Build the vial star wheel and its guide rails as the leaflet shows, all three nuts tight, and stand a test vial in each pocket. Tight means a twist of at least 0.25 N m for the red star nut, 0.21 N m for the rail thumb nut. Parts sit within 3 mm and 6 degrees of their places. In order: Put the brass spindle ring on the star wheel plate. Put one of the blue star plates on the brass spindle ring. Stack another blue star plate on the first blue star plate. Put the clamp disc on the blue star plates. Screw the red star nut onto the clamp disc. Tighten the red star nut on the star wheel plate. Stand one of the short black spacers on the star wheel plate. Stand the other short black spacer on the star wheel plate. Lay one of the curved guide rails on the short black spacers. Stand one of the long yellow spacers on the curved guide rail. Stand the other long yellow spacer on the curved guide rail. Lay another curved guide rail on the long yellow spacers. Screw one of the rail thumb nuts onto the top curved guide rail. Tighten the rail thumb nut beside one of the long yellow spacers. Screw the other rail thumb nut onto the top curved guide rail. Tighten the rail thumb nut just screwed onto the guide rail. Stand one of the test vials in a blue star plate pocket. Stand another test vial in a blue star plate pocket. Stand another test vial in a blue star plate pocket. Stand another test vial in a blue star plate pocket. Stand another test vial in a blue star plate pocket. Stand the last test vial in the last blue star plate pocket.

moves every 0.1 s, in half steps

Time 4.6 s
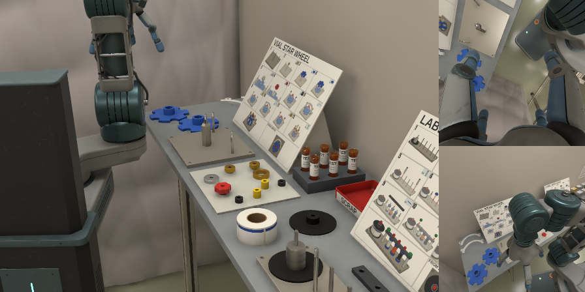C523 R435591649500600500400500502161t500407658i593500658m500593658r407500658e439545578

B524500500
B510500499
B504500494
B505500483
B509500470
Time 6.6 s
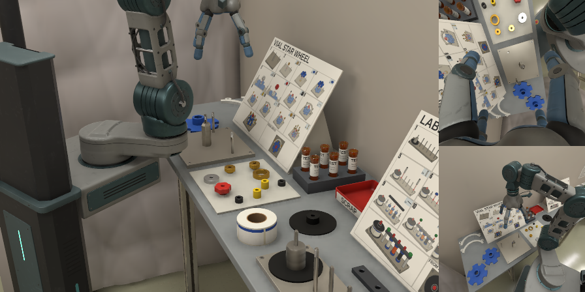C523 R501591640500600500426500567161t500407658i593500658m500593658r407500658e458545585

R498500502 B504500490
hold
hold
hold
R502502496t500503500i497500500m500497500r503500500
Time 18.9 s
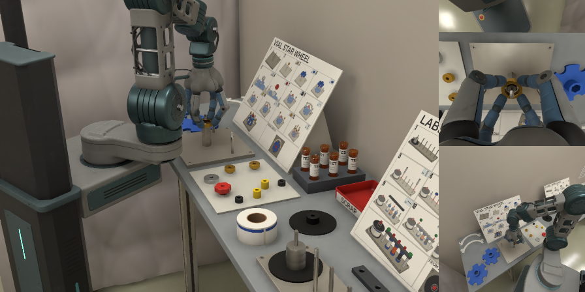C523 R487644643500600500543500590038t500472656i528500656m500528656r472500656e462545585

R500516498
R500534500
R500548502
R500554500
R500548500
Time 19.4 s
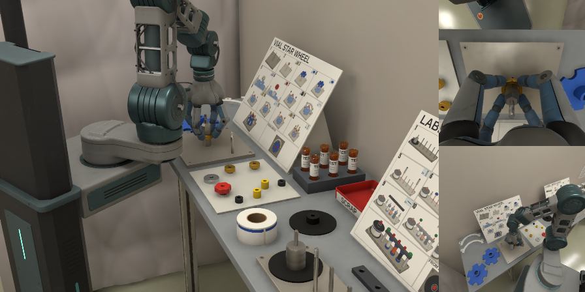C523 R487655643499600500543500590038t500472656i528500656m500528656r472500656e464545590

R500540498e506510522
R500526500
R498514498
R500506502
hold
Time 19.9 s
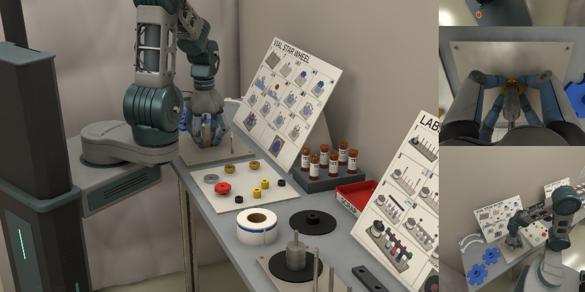C523 R487660643500600500543500590038t500472656i528500656m500528656r472500656e465546594

hold
Rt500505498i491501496m500491496r509501497
Rt500502499i497500499m500497499r503500499
Rt500499500i501500500m500501500r499500500
Rt500497500i503500500m500503500r497500500
Rt500495500i505500500m500505500r495500500
Rm500504500
hold
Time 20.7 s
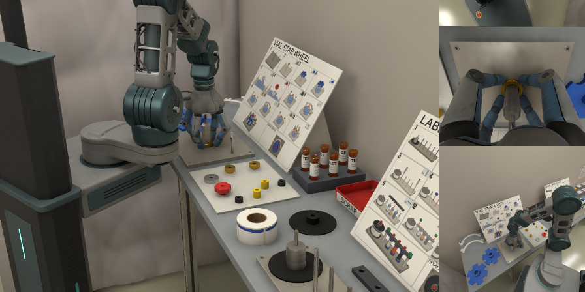C523 R487660643500600500543500590048t500467656i533500656m500533656r467500656e465546594

Rr498500500
hold
R500498500m500501500
R500492500
R500478500t500499500i501500500m500502500
R500458500t500498501i502500501m500502501r498500501
R500426502t500498501
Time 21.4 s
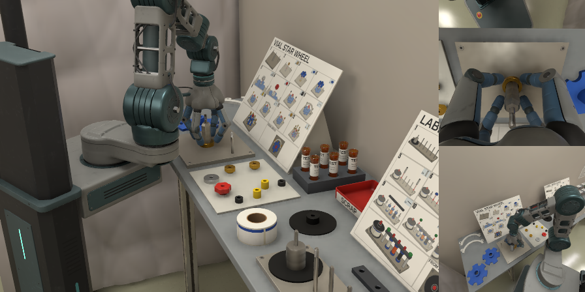C523 R487655643500600500543500590051t500465656i535500657m500535657r466500656e464546591

R499404506500496500500t500498501i502500501r498500501
R494410517500494500500m500501500
R489430529498492500500r499500500
R483460552498492500500
R477484573498492500500
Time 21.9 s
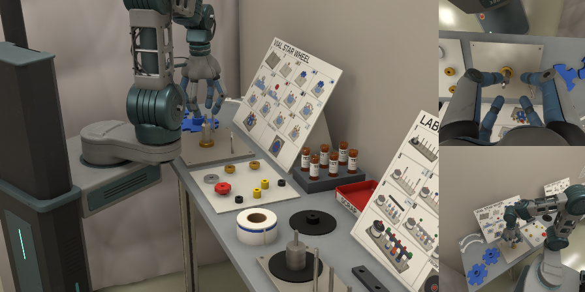C523 R485636647500600500539500592054t500463657i536500658m500537657r464500657e462545585

R473508593500490500500
R472524605500490500500
R478536609500492500500
R486542608500492500500
R494550605502492500500
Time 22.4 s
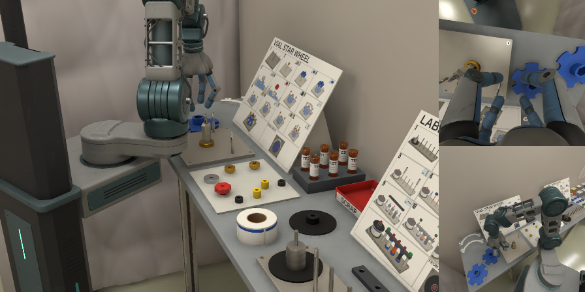C523 R479642675500600499531501595055t500463657i536500658m500537657r464500657e468547611

R499554597
R502548568
R503538536e506522540
R503526514
R502518504
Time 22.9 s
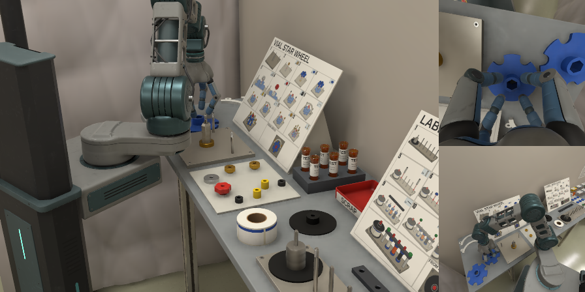C523 R479653690500600499529501596055t500463657i536500658m500537657r464500657e470553628

R502510502502498500500
hold
hold
hold
hold
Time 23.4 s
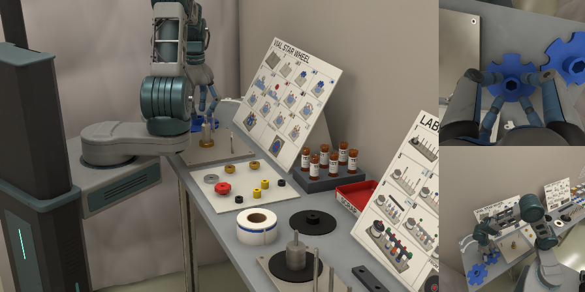C523 R480654690500600500529500596055t500463657i536500658m500537657r464500657e470553628

R498504498
R497508494
R500510496
R500512498
R500512500
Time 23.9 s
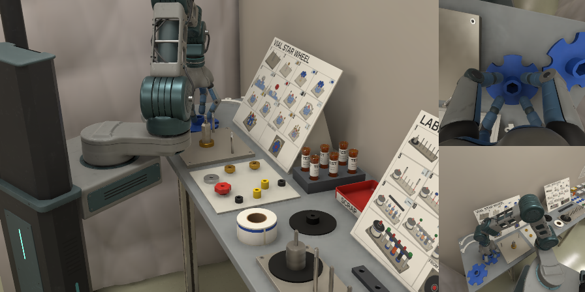C523 R479656689500600500529500596055t500463657i536500658m500537657r463500657e470554628

R500512500
R500510500
R500512500
R500512500
R500508500
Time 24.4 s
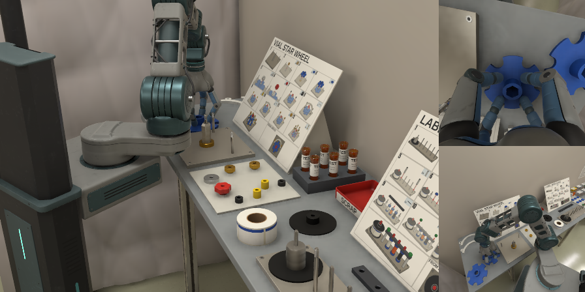C523 R479660690500600500529500596055t500463657i536500658m500537657r463500657e470554630

hold
hold
Rt500508500i491500500m500492500r508500500
R500500500t500512500i488500500m500489500r511500500
Rt500512500i488500500m500489500r511500500
Rt500505500i494500500m500496500r505500500
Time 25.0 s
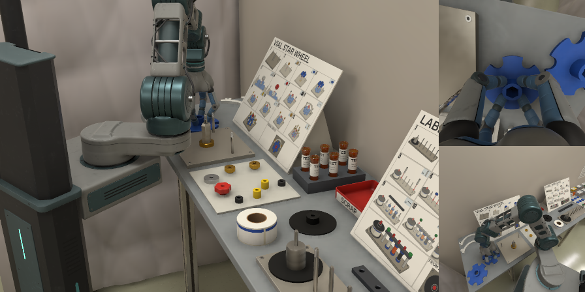C523 R479660690500600500529500596035t500474658i527500658m500528658r473500657e470555630

Rt500500499i499500500m500501500
Rt500505497i491500496m500492497r507500497
Rt500511495i483500492m500483493r516500493
Rt500516493i475500487m500475488r524500488
R500494500t500517493i474500487m500475488r525500488
R500474498t500516493
R499446494i475500487r524500488
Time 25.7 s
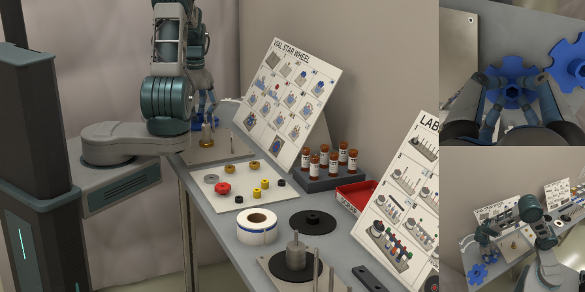C523 R479656689500600500529500596032t500476657i525500657m500527657r474500657e470554629

R498416478500502500500
R498400458500504500500t500515493
R500402434498508500500
R504418415498510500500
R513440400498510500500
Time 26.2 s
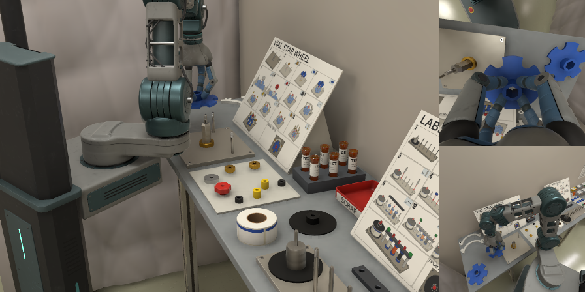C523 R480634674501600501534499594032t500476657i525500657m500526657r474500657e468547609

R522460389498512500500
R527478383498512502500
R529490385498512502500
R526500397498510500500
R521512422498508500500e473494448
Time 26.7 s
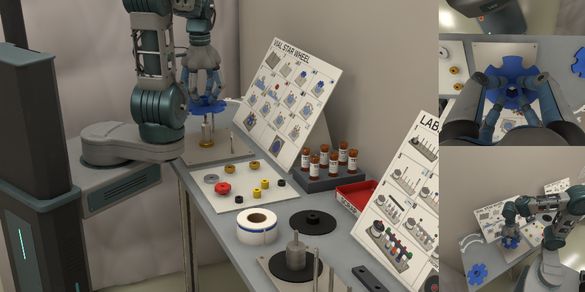C523 R486630646500600501543499590032t500476657i525500657m500526657r474500657e461545583

R512532457
R504544484
R502540500
R500528500
R498514498
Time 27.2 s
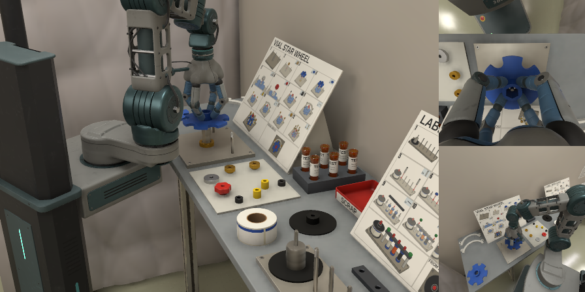C523 R487639643500600500544500590032t500476657i525500657m500526657r474500657e460545582

hold
hold
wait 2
R500500500
R502502498500498500500
R502506498
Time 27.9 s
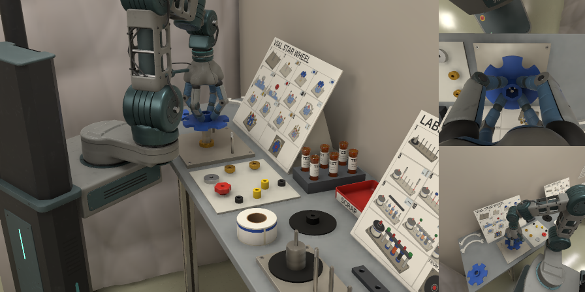C523 R487639643500600500543500590032t500476657i525500657m500526657r474500657e460545583

R500510500
R500510500
R500506500
R500502500
hold
hold
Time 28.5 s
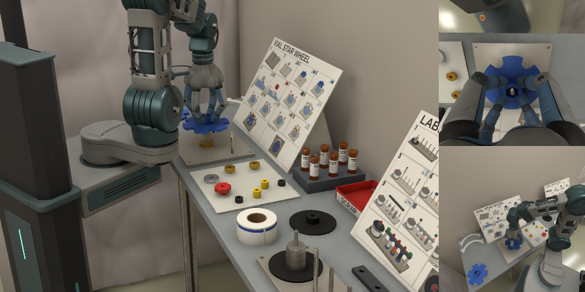C523 R487641643500600500543500590032t500476657i525500657m500526657r474500657e461545583

hold
R500512500
R500528500
R500540500
R500544500
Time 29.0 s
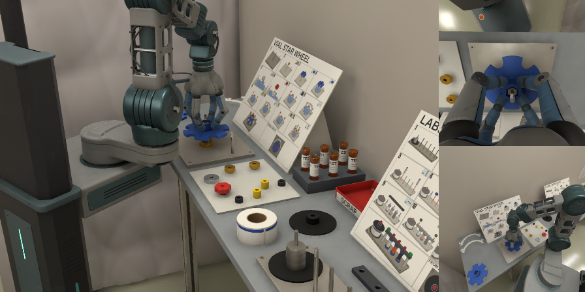C523 R487648643500600500543500590032t500476657i525500657m500526657r474500657e462545586

R500540500
R500532500
R500520500
R500512500
hold
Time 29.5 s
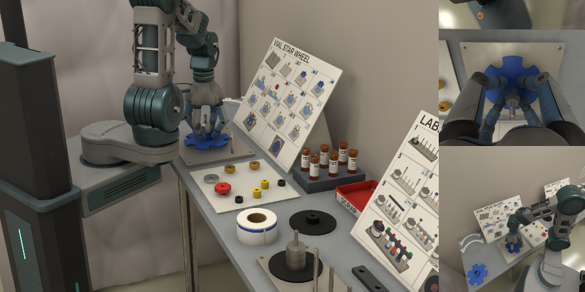C523 R487654643500600500543500590032t500476657i525500657m500526657r474500657e464545590

R500502500
Rt500514494m500475487r524501487
hold
hold
R500500500
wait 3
Rt500509497i485500493m500485493r515500493
Rt500501499i497500499m500497499r503500499
Rt500498500i502500500m500502500r498500500
Rt500496500i504500500m500504500r496500500
Rt500492500i509500500m500508500r492500500
Rt500489500i511500500m500511500r489500500
Rt500492500i508500500m500507500r493500500
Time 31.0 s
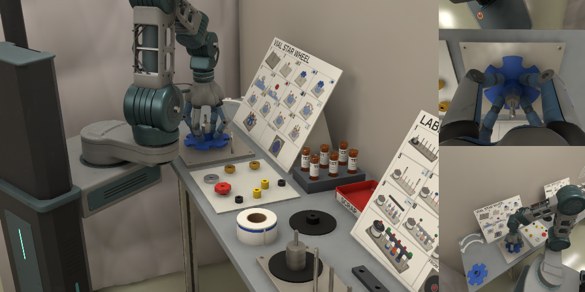C523 R487654643500600500543500590052t500465657i535500658m500536657r465500657e464545590

Ri504500500m500503500
hold
R502498500
R500488500t500500501
R500470500
R498448504
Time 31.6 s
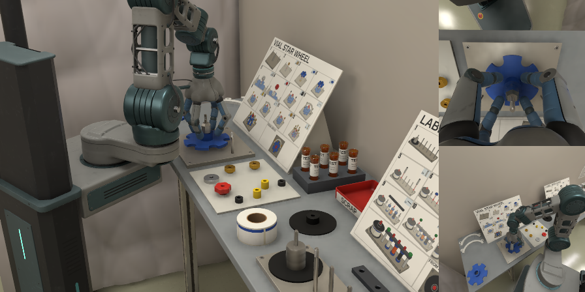C523 R487650643500600500543500590056t500463658i537500658m500537657r463500657e463545588

R495424515
R491420529
R482442548
R474472569
R465502594500502500500
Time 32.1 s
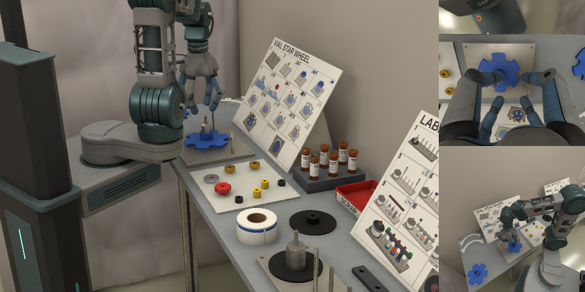C523 R483636654500600500543500590056t500463658i537500658m500537657r463500657e463545588

R458520610
R453530617
R451532615500500500500
R447532614
R444532612
